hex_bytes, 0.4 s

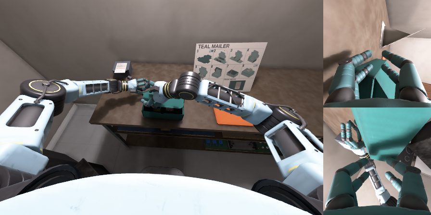R -65 383 319, -67 65 37, -9 42 -90, 38, tips 19 -27 131, 19 28 131, -19 27 131, -19 -27 131. L -81 507 495, 91 31 26, 30 -95 8, 19, tips 18 18 131, 19 -18 131, -19 -17 131, -19 18 131. Base. Head 4 56. Camera 1379, 0 83 55, 100 0 0

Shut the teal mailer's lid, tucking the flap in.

85083082C85E7E0764AA38008008008007EC7FD8008008008008008007DA7FD7E58038317F1D49800800800800800800800800800800800800800800800800800
